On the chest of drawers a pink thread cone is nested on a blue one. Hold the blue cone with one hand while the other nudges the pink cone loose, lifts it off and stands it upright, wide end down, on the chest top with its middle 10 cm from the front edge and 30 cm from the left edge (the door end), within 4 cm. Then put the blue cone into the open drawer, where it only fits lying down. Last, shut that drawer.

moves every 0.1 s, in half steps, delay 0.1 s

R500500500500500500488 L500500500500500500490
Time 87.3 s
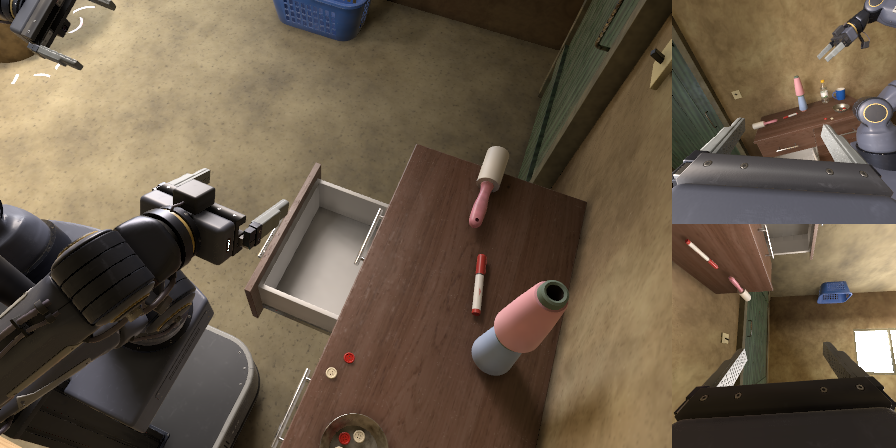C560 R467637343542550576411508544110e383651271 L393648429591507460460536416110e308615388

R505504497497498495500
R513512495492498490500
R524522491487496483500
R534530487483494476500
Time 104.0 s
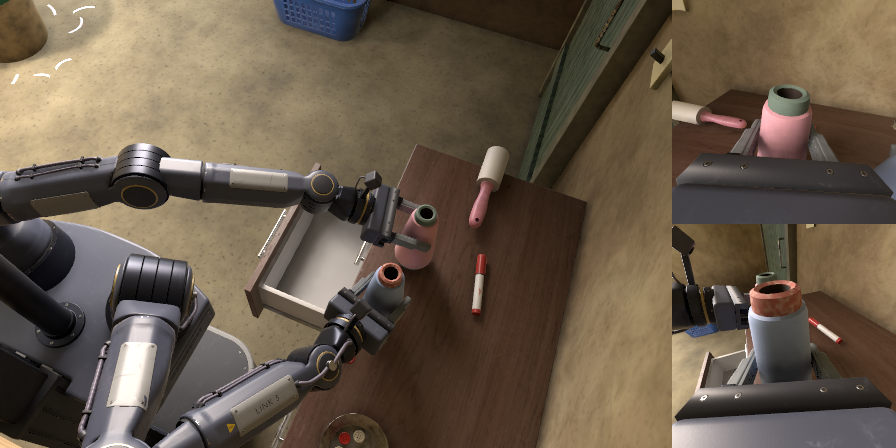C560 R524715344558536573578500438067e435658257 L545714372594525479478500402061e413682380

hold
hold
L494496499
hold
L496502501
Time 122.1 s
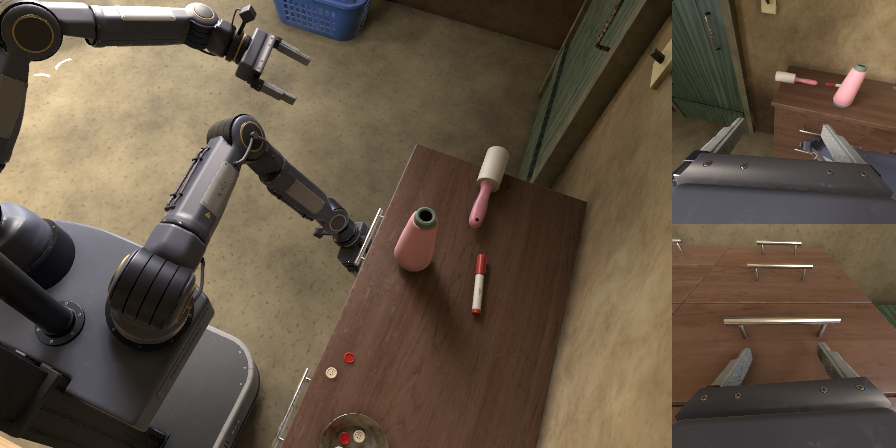C560 R525808400550585484529500596094e448697412 L479696455589541480479500402110e367641425

R480496506
R460494514
R435486527502500502500
R417478531
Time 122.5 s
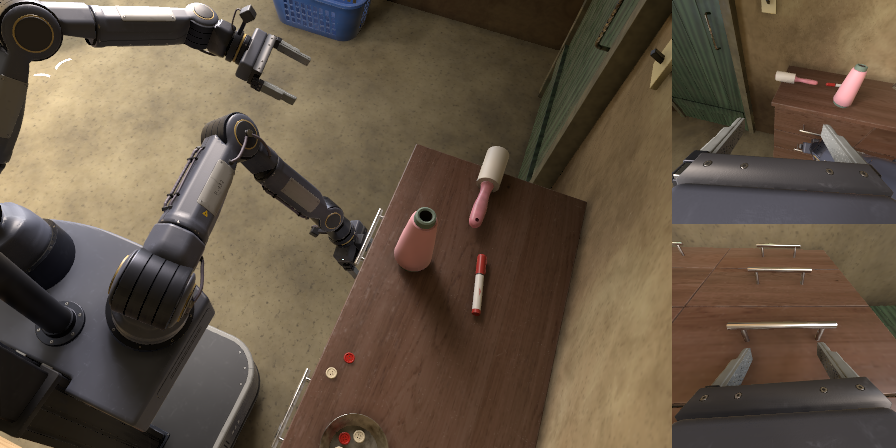C560 R522808401551585485529500596094e443697414 L479696455589541480479500402110e367641425

R410466536501500504500
R416458531501500506500
R430454528502500509500
R447458519503500507500
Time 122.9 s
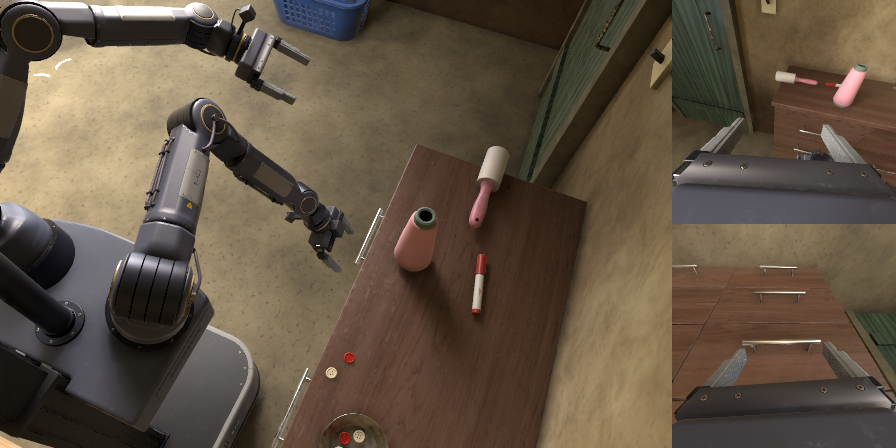C560 R505802408548586486529500596110e428689416 L479696455589541480479500402110e367641425

R469474510501500504500
hold
hold
hold
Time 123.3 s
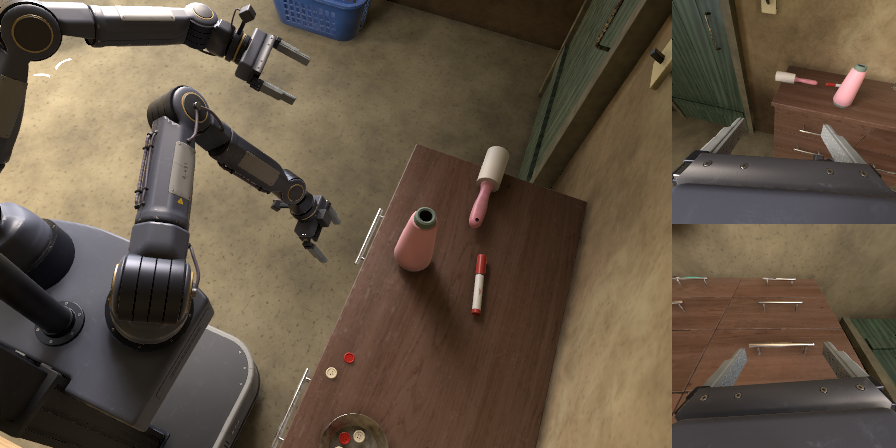C560 R497796411545588486529500596110e423683416 L479696455589541480479500402110e367641425

hold
hold
hold
hold
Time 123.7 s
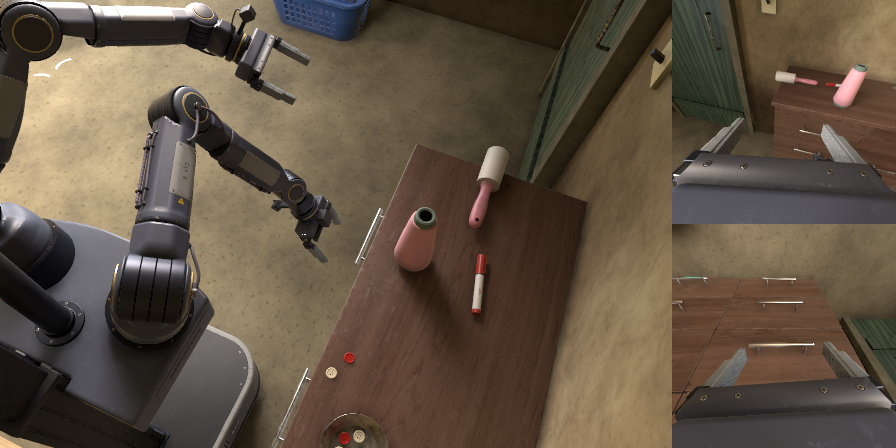C560 R497796411545588486529500596110e423683416 L479696455589541480479500402110e367641425

hold
hold
hold
hold
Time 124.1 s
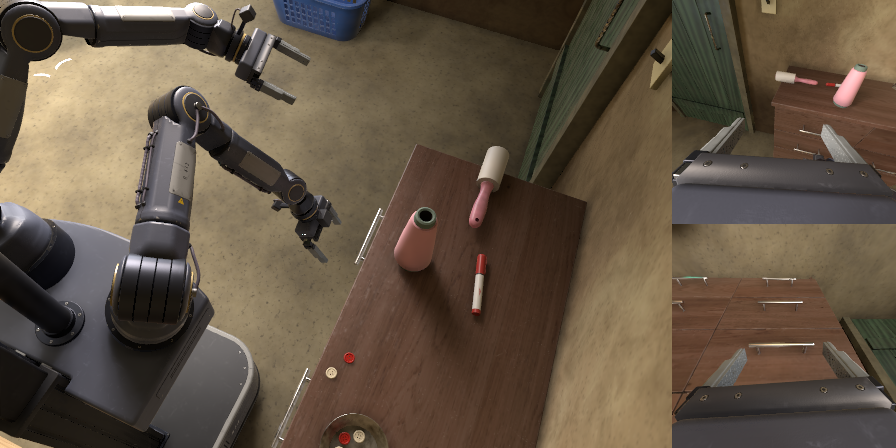C560 R497796411545588486529500596110e423683416 L479696455589541480479500402110e367641425

done
